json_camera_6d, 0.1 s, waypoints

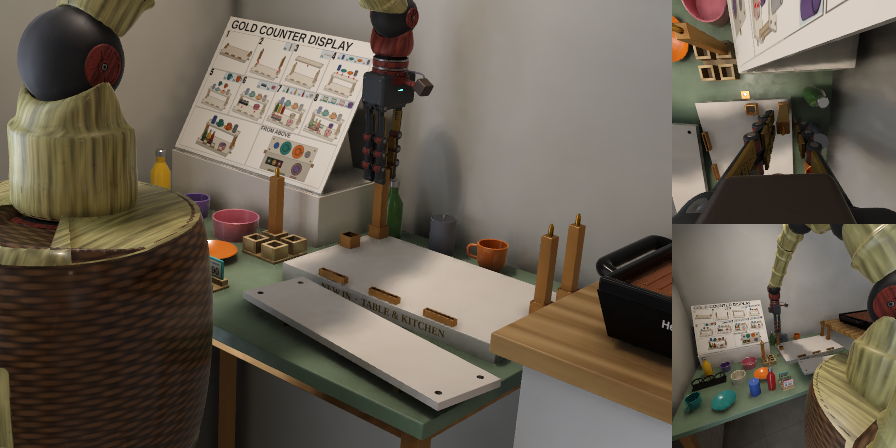R 85 -100 1888, -6 95 32, 68 -20 71, 30. Base. Camera 635, 5 -95 -32
{"arm": {"position": [0.085, -0.100, 1.888], "rotation": [-0.732, -0.255, 0.631, 0.679, -0.198, 0.707], "gripper": 0.030}, "base": [0.000, 0.000, 0.000]}

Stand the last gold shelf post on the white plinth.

{"arm": {"position": [0.086, -0.110, 1.885], "rotation": [-0.732, -0.254, 0.632, 0.679, -0.197, 0.707], "gripper": 0.030}, "base": [0.000, 0.000, 0.001]}
